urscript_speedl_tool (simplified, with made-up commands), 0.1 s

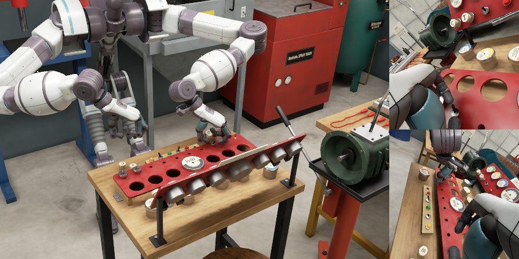R -215 826 1305, 0 100 0, 100 0 5, 15, tips 24 33 133, 26 83 136, 9 55 93. L 100 928 1449, 7 100 2, -99 7 10, 16, tips 24 -33 134, 26 -83 135, 9 -55 92. Base. Camera 1806, 1 51 86, 100 -3 0

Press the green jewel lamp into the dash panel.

right: speedl(in_tool([0.000, 0.000, 0.000, 0.00, 0.00, 0.00]), a=5)
right: rq_move(222)
right: set_thumb([0.000, 0.000, 0.000])
right: set_index([0.000, 0.000, 0.000])
right: set_middle([0.000, 0.000, 0.000])
left: speedl(in_tool([0.028, 0.066, -0.082, 0.07, 0.07, 0.87]), a=5)
left: rq_move(221)
left: set_thumb([0.000, 0.000, 0.000])
left: set_index([0.000, 0.000, 0.000])
left: set_middle([0.000, 0.000, 0.000])
set_base([0.000, 0.000, 0.00])
